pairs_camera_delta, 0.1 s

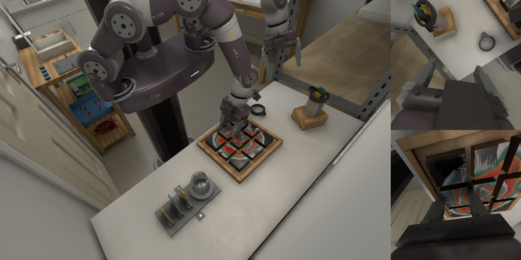R 128 -2 731, -13 77 62, 64 55 -54, 55. L 327 -240 712, 37 75 55, -89 11 45, 94. Base. Camera 611, -12 -63 -77

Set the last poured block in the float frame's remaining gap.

R: position x=-1 y=+0 z=+0 rotation rx=+0.0 ry=-0.1 rz=+0.1 grip=+10 | L: rotation rx=+0.0 ry=+0.0 rz=+0.0
